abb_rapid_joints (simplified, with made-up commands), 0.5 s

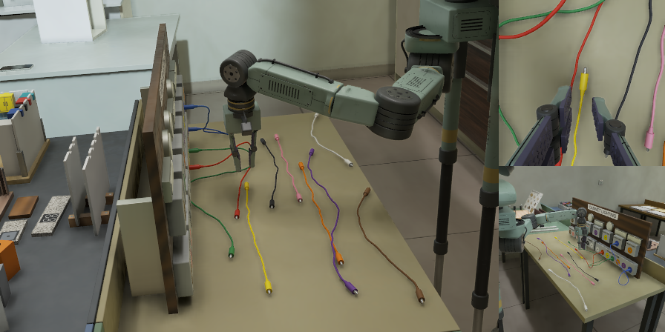R joints -63 90 77 97 -98 -99 52, 732 106 85, 1 -13 -99, -100 -4 0, 23. Torso joints 617. Base. Camera 837 1567 723, -7 -91 -41, -99 11 -7
MoveAbsJ [-62.9,90.4,76.7,96.8,-97.9,-98.7,52.4], v10, fine, tool0;
g_MoveTo 22.9;
Set_torso [616.8];
Set_base [0.0,0.0,0.0];

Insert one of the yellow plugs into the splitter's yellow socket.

MoveAbsJ [-63.1,88.3,78.2,97.2,-96.1,-98.0,55.5], v50, fine, tool0;
g_MoveTo 35.0;
